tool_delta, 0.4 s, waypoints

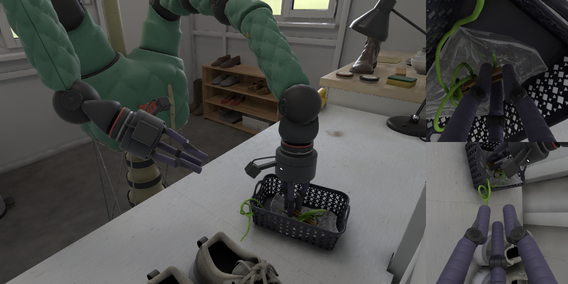R -36 280 448, 85 52 0, 52 -85 8, 18. L 173 418 465, 4 100 -6, -54 8 84, 14. Camera 440, -1 47 89, 100 2 0

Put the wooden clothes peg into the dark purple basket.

R500500500 L500493500503500500486
